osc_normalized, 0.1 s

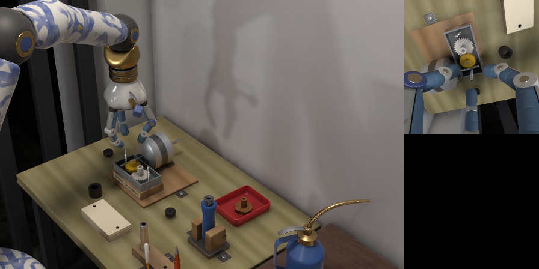R 513 226 140, 0 0 -100, -75 66 0, 38, tips 0 -28 147, 23 13 147, -23 13 147. Base. Camera -40 -891 950, 47 70 -55, 83 -56 0

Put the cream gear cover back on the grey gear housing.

[-0.099, -0.072, -0.021, -0.002, 0.003, 0.144, 0.01, 0.000, -0.034, 0.000, 0.031, 0.017, 0.000, -0.031, 0.017, 0.000, 0.000, 0.000, 0.000]
